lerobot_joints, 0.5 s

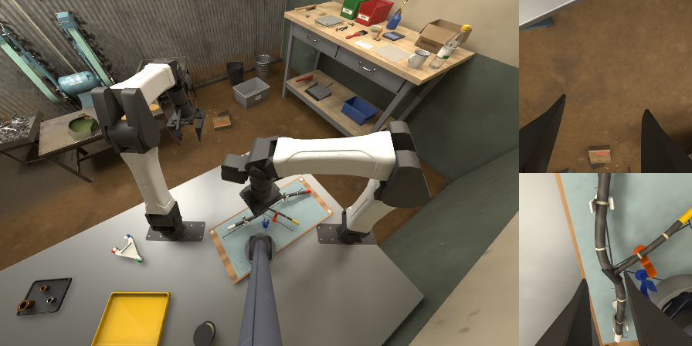R joints 77 8 101 71 89 -49, 151 -34 102, -1 1 -100, -81 -59 0, 36. L joints 1 26 76 80 90 1, 398 293 110, -2 1 -100, 0 100 1, 75. Camera -91 1 631, 54 1 -84, 2 -100 0
{"right_j1.pos": 77.4, "right_j2.pos": 7.6, "right_j3.pos": 100.6, "right_j4.pos": 71.4, "right_j5.pos": 89.4, "right_j6.pos": -48.9, "right_grip.pos": 47, "left_j1.pos": 1.2, "left_j2.pos": 25.7, "left_j3.pos": 75.7, "left_j4.pos": 79.7, "left_j5.pos": 90.3, "left_j6.pos": 1.3, "left_grip.pos": 100}

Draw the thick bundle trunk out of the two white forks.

{"right_j1.pos": 74.5, "right_j2.pos": 7.6, "right_j3.pos": 110.1, "right_j4.pos": 62.9, "right_j5.pos": 90.0, "right_j6.pos": -48.9, "right_grip.pos": 47, "left_j1.pos": 1.2, "left_j2.pos": 25.7, "left_j3.pos": 75.7, "left_j4.pos": 79.7, "left_j5.pos": 90.3, "left_j6.pos": 1.3, "left_grip.pos": 100}
